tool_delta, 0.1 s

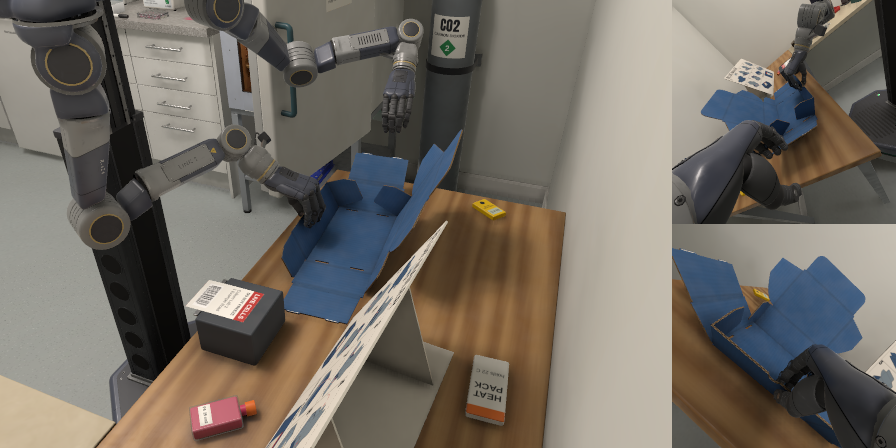R -61 654 1007, 22 97 -4, 96 -23 -18, 0, tips 15 40 124, 21 54 125, 4 52 124, -12 49 121, -28 50 109. L 139 559 1304, -4 99 -13, 26 14 96, 52, tips 15 -13 124, 21 -80 125, 4 -80 125, -12 -81 122, -28 -83 109. Base. Camera 1507, 0 56 83, 100 1 0

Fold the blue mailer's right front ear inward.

R502500500500500500500t501518493i499489495m500496498r501497499l500501500 L500500500500500500501t500500500i500500500m500500500r500500500l500500500 B500500500
